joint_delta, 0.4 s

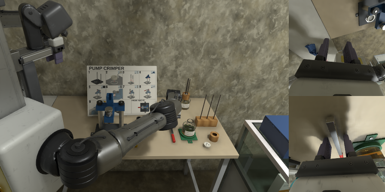R joints 87 21 -114 39 105 -84 -13, 676 -302 18, -18 -10 -98, 49 -87 0, 36. L joints 142 45 -109 115 130 -94 64, 384 200 399, 0 0 -100, 0 -100 0, 42. Torso joints 254. Base. Camera -232 -535 763, 78 35 -52, 44 -90 6

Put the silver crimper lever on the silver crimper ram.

R500501500500500500500464 B500500500
